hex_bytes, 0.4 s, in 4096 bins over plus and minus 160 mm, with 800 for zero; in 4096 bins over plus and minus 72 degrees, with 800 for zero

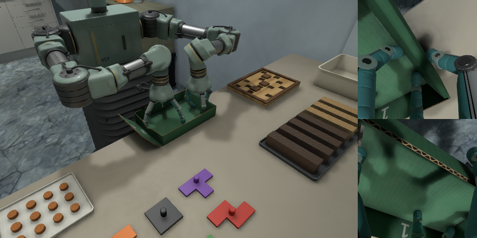R -65 533 699, 1 100 -5, 76 2 65, 142, tips 0 -83 146, 70 41 147, -72 42 146. L 86 520 761, 11 99 9, 75 -14 64, 42, tips 0 22 147, 27 -16 149, -27 -18 149. Base. Camera 1364, 0 61 79, 100 1 0

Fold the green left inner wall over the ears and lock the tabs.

8018047FF8008008000ED8008008008008008008067F2805801804801800800800D1680072C7A985A80180A7AE7FE80B800800800
